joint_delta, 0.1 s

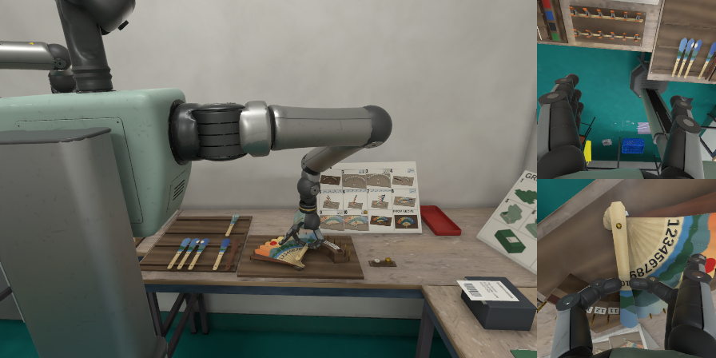R joints 86 72 -119 107 -56 -9 56, 413 -411 44, 2 4 -100, 40 92 5, 8, tips 0 -15 130, 23 90 139, 0 11 130, -23 89 140. L joints 161 55 -143 119 -84 35 -132, 418 358 416, -1 0 -100, 0 -100 0, 126, tips 0 76 145, 23 -74 147, 0 -74 147, -23 -74 147. Torso joints 825. Base. Camera -510 -392 632, 94 11 -33, 10 -99 -5

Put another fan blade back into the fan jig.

R487494498491514497496492t500502499i500505496m500497499r500500499 B500500500
